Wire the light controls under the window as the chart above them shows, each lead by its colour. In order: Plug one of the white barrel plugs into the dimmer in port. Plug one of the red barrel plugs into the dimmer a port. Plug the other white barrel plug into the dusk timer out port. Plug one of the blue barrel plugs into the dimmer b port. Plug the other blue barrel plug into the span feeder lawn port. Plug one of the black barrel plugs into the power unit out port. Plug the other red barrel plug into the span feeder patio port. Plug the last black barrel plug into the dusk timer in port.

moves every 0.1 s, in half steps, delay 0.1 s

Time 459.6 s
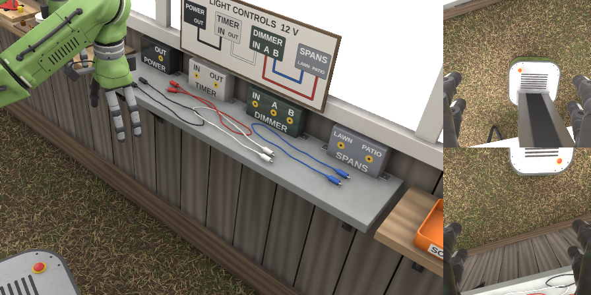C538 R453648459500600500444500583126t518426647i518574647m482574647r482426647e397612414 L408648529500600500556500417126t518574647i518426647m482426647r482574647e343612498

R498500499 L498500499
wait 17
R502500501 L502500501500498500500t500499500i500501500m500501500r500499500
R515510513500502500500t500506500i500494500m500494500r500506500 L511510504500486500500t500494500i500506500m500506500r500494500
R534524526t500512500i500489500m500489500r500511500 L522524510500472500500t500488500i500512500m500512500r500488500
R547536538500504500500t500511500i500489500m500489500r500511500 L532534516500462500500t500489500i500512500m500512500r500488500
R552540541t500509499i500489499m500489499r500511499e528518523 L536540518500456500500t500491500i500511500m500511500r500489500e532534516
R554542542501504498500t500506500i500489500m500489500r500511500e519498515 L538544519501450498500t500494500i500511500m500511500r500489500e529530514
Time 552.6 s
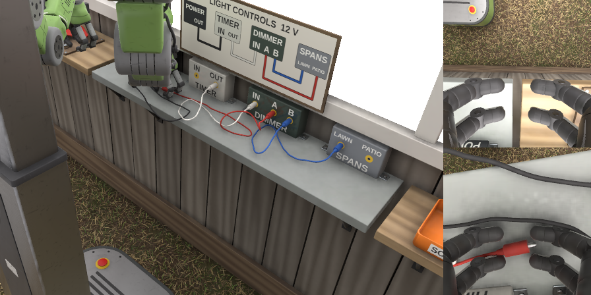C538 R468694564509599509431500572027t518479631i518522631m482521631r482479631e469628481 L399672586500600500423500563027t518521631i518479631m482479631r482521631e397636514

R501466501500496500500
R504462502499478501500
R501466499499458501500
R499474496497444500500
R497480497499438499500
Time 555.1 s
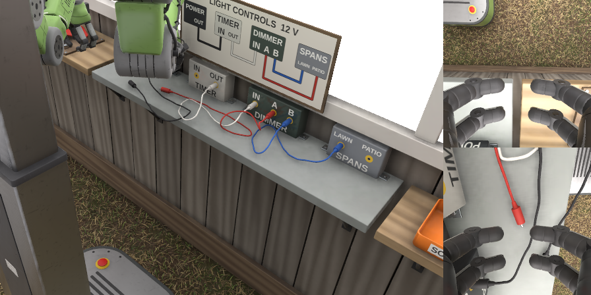C538 R467680566493600505438500422027t518479631i518522631m482521631r482479631e472620485 L399672586500600500423500563027t518521631i518479631m482479631r482521631e397636514

R537552475500458500500
R532552478500464500500
R520548483500478500500
R509536492501490499500
R503528494
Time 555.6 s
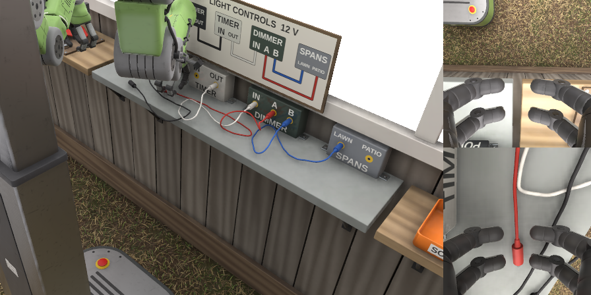C538 R474692561492600503461499408027t518479631i518522631m482521631r482479631e475623482 L399672586500600500423500563027t518521631i518479631m482479631r482521631e397636514

R500514497
hold
hold
Rt500504500i500496500m500495500r500505500
hold
Ri500496501m500495500r500505500
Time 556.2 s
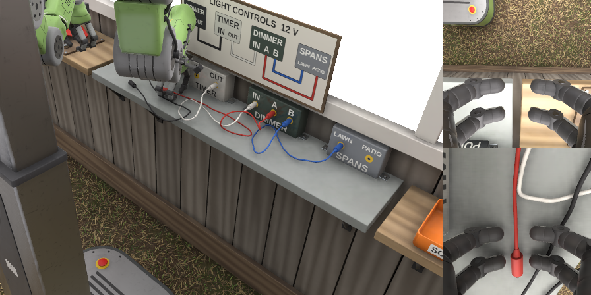C538 R474695561493600503462500408025t518480630i518521630m482521631r482479631e475624482 L399672586500600500423500563027t518521631i518479631m482479631r482521631e397636514

Rt500503500i500496501m500495500r500505500
Ri500496501m500495500r500505500
Rt500503500i500496500m500495500r500505500
Rt500503500i500495500m500498500r500501500
Rt500504500i500495500m500500499
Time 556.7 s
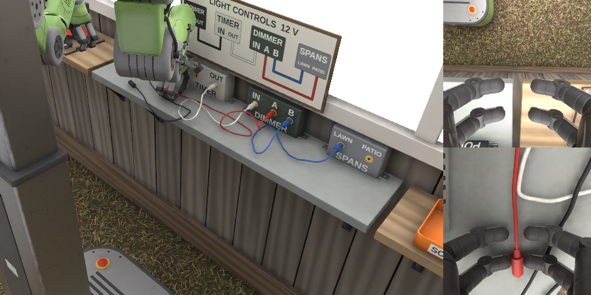C538 R474695561493600503462500408013t518485630i518514630m482514631r482486631e475624482 L399672586500600500423500563027t518521631i518479631m482479631r482521631e397636514

Rt500504500r500499499
Rt500504500i500496500
Rt500503501i500496501
Rt500503500i500496500
Rt500503500i500495500
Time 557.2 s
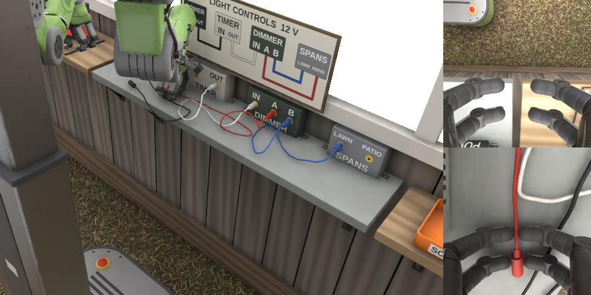C538 R474695561493600503462500408003t518490630i518509630m482514630r482485630e475624482 L399672586500600500423500563027t518521631i518479631m482479631r482521631e397636514

Rt500504500i500495500
Ri500495500
Rt500502498i500495497m500496498r500505498
Rt500509493i500485489m500485492r500515492
Rt500515488i500477481m500477485r500523485
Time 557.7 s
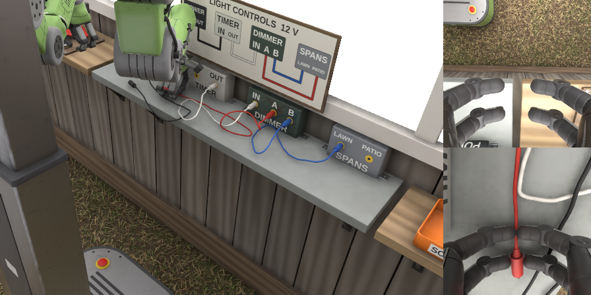C538 R474695561493600503462500408000t518491632i518507632m482514630r482485630e475624482 L399672586500600500423500563027t518521631i518479631m482479631r482521631e397636514

R502490493t500516488i500475481m500476484r500524484
R502468482501504501500
R516448468501512501500
R541436450500520500500
R564438439500528500500t500516488e517496448
